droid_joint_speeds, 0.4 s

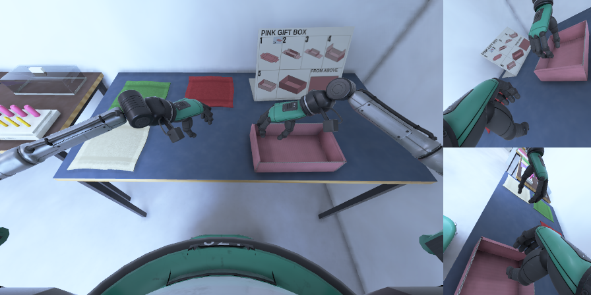R joints 38 54 -41 103 89 -66 -46, 452 -170 128, 1 5 -100, 25 97 5, 39, tips 15 19 124, 21 74 125, 4 74 125, -12 74 121, -27 77 110. L joints 47 54 -61 120 49 -44 19, 462 66 155, 16 -17 -97, -69 68 -23, 51, tips 15 -14 124, 21 -80 125, 4 -80 125, -13 -80 122, -28 -82 109. Torso joints 303. Base. Head 0 52. Camera 103 -1 567, 56 0 -83, 0 -100 0

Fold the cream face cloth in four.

[0.00, 0.00, 0.00, 0.00, 0.00, 0.00, 0.00, 0.59, 0.000, 0.000, 0.000, 0.000, 0.000, 0.000, 0.000, 0.000, 0.000, 0.000, 0.000, 0.000, 0.000, 0.000, 0.000, 0.00, 0.00, 0.00, 0.00, 0.00, 0.00, 0.00, 0.47, 0.000, 0.000, 0.000, 0.000, 0.000, 0.000, 0.000, 0.000, 0.000, 0.000, 0.000, 0.000, 0.000, 0.000, 0.000, 0.000, 0.016, 0.285, 0.008, 0.00, 0.00]
